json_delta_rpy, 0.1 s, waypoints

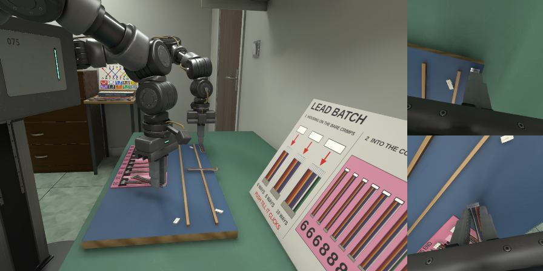R 550 -124 62, -2 1 -100, -28 -96 0, 17. L 577 290 45, 2 -3 -100, 95 32 1, 0. Camera 750 -638 339, -16 95 -28, 98 18 2

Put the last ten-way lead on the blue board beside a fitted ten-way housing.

{"right": {"position": {"x": -3.7, "y": 19.9, "z": -0.3}, "rotation": {"roll": -0.3, "pitch": -1.0, "yaw": 30.8}, "grip": 0.00}, "left": {"position": {"x": -0.2, "y": 0.4, "z": 0.5}, "rotation": {"roll": 0.0, "pitch": 0.0, "yaw": -0.6}}}
